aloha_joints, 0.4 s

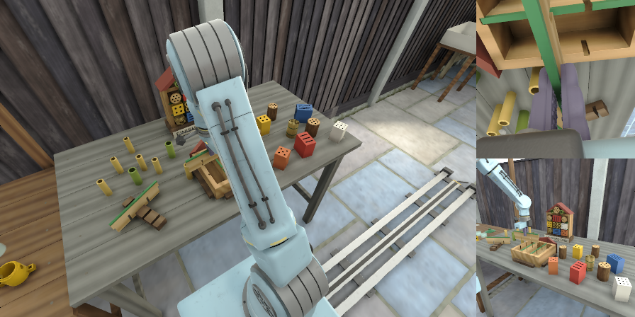R joints -5 33 -17 109 3 47 50, 535 -67 143, 0 0 -100, -99 -10 0, 5. Torso joints 529. Base. Camera 7 143 716, 57 -35 -74, -53 -85 0
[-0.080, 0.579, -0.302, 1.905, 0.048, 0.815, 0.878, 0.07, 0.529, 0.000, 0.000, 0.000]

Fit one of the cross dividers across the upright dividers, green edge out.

[0.038, 0.655, -0.318, 1.793, 0.065, 0.862, 0.827, 0.00, 0.529, 0.000, 0.000, 0.000]
